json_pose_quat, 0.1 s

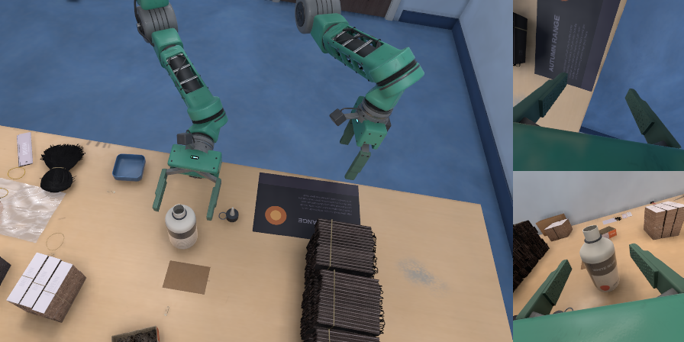R 567 38 87, 98 6 -17, 6 -100 0, 104. L 340 375 100, 12 -9 -99, -98 -15 -11, 104. Base. Camera 916 210 795, -57 -5 -82, -20 98 8
{"right": {"position": [0.567, 0.038, 0.087], "rotation": [0.017, -0.765, -0.023, -0.644], "gripper": 0.104}, "left": {"position": [0.340, 0.375, 0.100], "rotation": [0.006, -0.754, 0.653, -0.074], "gripper": 0.104}, "base": [0.000, 0.000, 0.000]}

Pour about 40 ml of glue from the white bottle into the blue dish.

{"right": {"position": [0.598, 0.039, 0.075], "rotation": [0.020, -0.765, -0.023, -0.643], "gripper": 0.091}, "left": {"rotation": [0.005, -0.754, 0.653, -0.074]}}
